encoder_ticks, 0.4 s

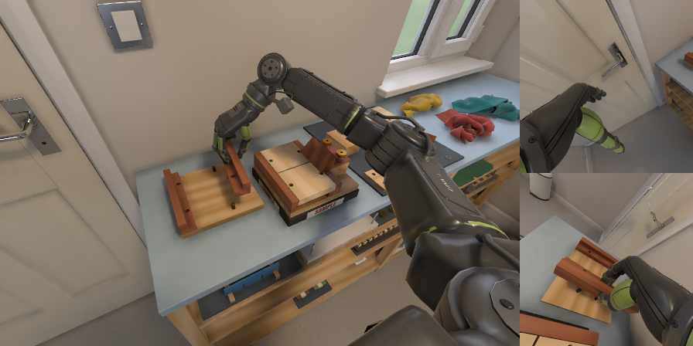R joints 76 41 -60 74 105 -82 -53, 547 -189 130, 1 4 -100, 12 99 4, 13, tips 15 32 124, 23 61 125, 7 61 125, -10 42 56, -22 42 51. L joints 110 65 -73 102 83 -93 36, 480 329 317, 0 0 -100, -100 0 0, 96, tips 15 12 123, 21 -106 124, 4 -106 125, -13 -107 122, -28 -104 102. Torso joints 339. Base. Camera 97 -37 513, 65 -33 -69, -45 -89 0
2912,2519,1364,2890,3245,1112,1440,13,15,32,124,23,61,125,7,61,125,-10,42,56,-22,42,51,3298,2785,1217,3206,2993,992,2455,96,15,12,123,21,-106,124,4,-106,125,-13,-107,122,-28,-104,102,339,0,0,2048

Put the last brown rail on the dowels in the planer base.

2882,2445,1352,2836,3228,1124,1366,0,18,56,115,22,49,122,6,51,120,-10,42,57,-22,42,51,3298,2785,1218,3207,2994,991,2455,96,15,12,123,21,-106,124,4,-106,125,-13,-107,122,-28,-104,102,339,0,0,2048
